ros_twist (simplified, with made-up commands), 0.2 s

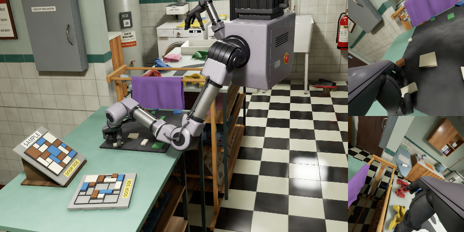R 611 -426 402, 0 0 -100, 100 0 0, 96, tips 15 -12 123, 26 105 124, 5 106 125, -16 106 122, -40 102 103. L 543 349 11, 0 1 -100, -89 46 0, 9, tips 15 -27 109, 22 -58 110, 5 -44 74, -11 -40 66, -27 -38 59. Base. Camera -634 1381 783, 58 -72 -39, -80 -60 -7

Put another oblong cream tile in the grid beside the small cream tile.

right_twist: {linear: {x: 0.000, y: 0.000, z: 0.000}, angular: {x: 0.00, y: 0.00, z: 0.00}}
right_gripper: {position: 0.096}
right_thumb: {thumb_x: 0.000, thumb_y: 0.000, thumb_z: 0.000}
right_index: {index_x: 0.000, index_y: 0.000, index_z: 0.000}
right_middle: {middle_x: 0.000, middle_y: 0.000, middle_z: 0.000}
right_ring: {ring_x: 0.000, ring_y: 0.000, ring_z: 0.000}
right_little: {little_x: 0.000, little_y: 0.000, little_z: 0.000}
left_twist: {linear: {x: 0.000, y: 0.000, z: 0.000}, angular: {x: 0.00, y: 0.00, z: 0.00}}
left_gripper: {position: 0.000}
left_thumb: {thumb_x: 0.004, thumb_y: -0.010, thumb_z: -0.008}
left_index: {index_x: 0.000, index_y: 0.012, index_z: -0.003}
left_middle: {middle_x: 0.000, middle_y: 0.000, middle_z: -0.008}
left_ring: {ring_x: 0.000, ring_y: 0.000, ring_z: -0.008}
left_little: {little_x: 0.002, little_y: 0.002, little_z: -0.007}
cmd_vel: {linear: {x: 0.000, y: 0.000}, angular: {z: 0.00}}
